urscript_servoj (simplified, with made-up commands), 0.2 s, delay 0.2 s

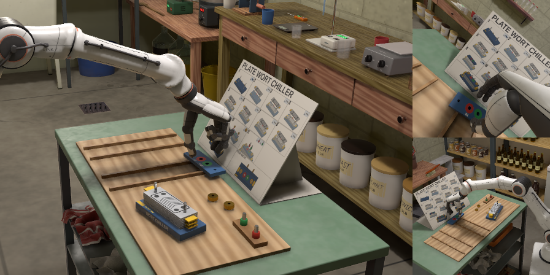R joints 18 37 74 -7 38 -15, 800 -212 73, -2 0 -100, 97 -26 -2, 57, tips 21 27 177, 34 105 178, 9 106 178, -14 57 94, -30 55 84. Torso joints 459. Base. Camera -363 -1322 806, 66 63 -40, 70 -72 3
servoj([0.3151, 0.6412, 1.2989, -0.1176, 0.6652, -0.2594])
rq_move(148)
set_thumb([0.021, 0.027, 0.177])
set_index([0.034, 0.105, 0.178])
set_middle([0.009, 0.106, 0.178])
set_ring([-0.014, 0.057, 0.094])
set_little([-0.030, 0.055, 0.084])
set_torso([0.459])
set_base([0.000, 0.000, 0.0000])

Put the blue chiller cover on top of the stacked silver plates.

servoj([0.3161, 0.6410, 1.3140, -0.1051, 0.6418, -0.2588])
rq_move(149)
set_ring([-0.014, 0.058, 0.094])
